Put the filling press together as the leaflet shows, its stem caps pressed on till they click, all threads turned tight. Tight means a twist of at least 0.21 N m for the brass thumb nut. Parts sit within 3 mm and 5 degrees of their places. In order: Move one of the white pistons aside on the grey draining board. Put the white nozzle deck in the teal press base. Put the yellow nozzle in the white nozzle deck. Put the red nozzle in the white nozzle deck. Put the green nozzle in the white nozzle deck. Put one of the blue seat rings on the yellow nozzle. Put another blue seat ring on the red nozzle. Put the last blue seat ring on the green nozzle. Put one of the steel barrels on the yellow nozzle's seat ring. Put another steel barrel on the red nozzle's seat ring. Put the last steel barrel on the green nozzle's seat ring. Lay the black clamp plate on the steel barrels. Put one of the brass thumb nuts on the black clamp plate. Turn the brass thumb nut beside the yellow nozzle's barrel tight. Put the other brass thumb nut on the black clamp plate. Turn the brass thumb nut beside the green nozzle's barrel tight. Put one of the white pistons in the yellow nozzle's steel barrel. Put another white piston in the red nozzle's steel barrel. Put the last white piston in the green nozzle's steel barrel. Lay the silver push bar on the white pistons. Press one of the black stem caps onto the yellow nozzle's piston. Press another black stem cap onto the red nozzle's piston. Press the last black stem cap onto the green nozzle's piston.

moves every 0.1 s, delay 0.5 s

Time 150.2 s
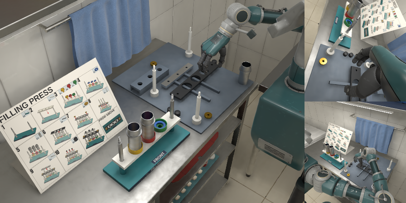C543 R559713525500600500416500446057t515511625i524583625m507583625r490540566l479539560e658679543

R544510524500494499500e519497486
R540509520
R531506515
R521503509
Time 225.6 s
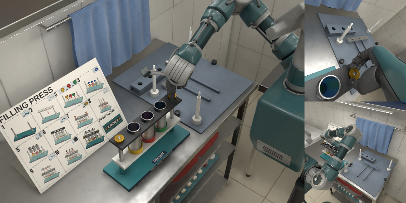C543 R516710480499600500502500600022t511530624i525564625m507569625r490543556l478542551e568632511

Rt500499500i500501500m500501500
R500500498t501499500i500502500m500501500
R500500498t501498500i500502500m500502500
Rt502491500i499507500m500507500r500499502l500499502
Rt503492500i499507500r500497503l501498503
Rt503495500i499504500m500503500r500498506l501497504
Rm500498500r500499504l501499505
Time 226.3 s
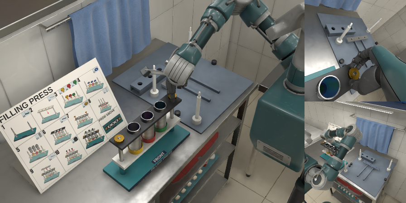C543 R516710480499600500504500600027t510527624i525567625m507572626r490543556l478542551e568632511

R500497499m500496500r500500503
R500491499t501501501r500500502l500500503
R501488499r500500502
R501492499t501501500r500500502l500500502
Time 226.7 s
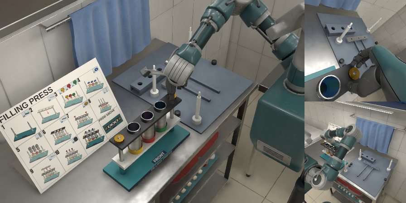C543 R516710479499600500504500600041t513520624i524574625m507578626r490540559l478540553e567632511

Rr500500502
hold
Rr500500501
hold
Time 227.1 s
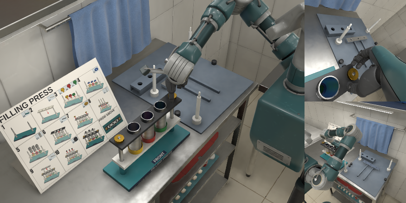C543 R516708480499600500504500600039t514520624i524574625m507574626r490540563l479539558e568632511

hold
R501500498
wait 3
Rt500499500m500499500
Rt500494502i499507502m499492496
Rt500483502i496519502m498478482
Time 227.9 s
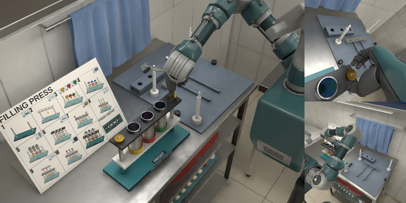C543 R517707480499600500504500600038t515521624i524574625m507574626r490540566l478539560e569631511

Rt500474500i494525500m499471462
Rt500475497i493523496m501481461
Rt500484497i495513496m501494471
Rm501500487
Rt500497499m500499494
Rm500499497
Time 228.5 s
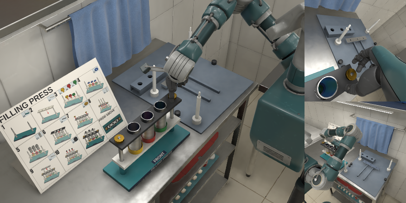C543 R517707480499600500504500600048t515509626i522588628m505557613r490540566l478539560e569631511

R500497502500499500500t500504501i499496500
R498491511500495500500t500509501i499491500
R495484521500491500500t500514501i500490500
R493480528500486500500t500514501
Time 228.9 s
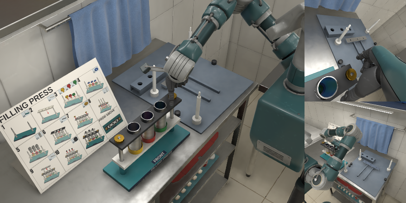C543 R517707480499600500504500600069t515488623i516602625m506544577r490540566l478539560e569631511

R492480531500483500500t500512500i500492499
R493483532501481500500t500512500i500489500
R493486531501481500500t500511500i500489500
R492490529501481500500t500511500i500488500e525503519
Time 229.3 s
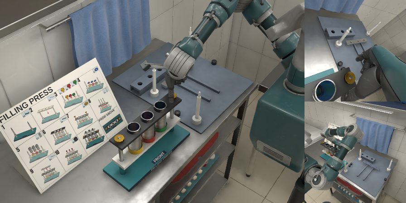C543 R516704483499600500499500600059t515495624i515593627m506543574r490540566l478539560e570630513

R492494528500481500500t500509500i500488500
R492498528500481500500t500509500i500495500
R492502528500481500500t500499500i500498500
R492506528501481500500t501506499i501491498m500500499r500500499l500500499
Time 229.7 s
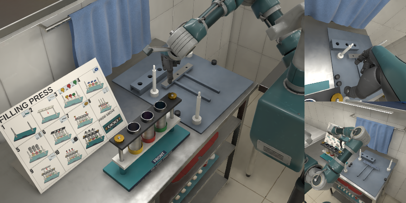C543 R512696498499600500471500596034t515512625i515580626m506543574r490540566l478539560e584630524

R493509528501481500500t500501500i500498500m500501500r500500501l501500500
R493513528501481500500t500503500i500498500r500500501
R492516529500482500500t501511498i501490498m500500499r500501499l500500499e516519515
R491520530500482500500t500501500i500499500m500500501r500501500l500499500e513520513
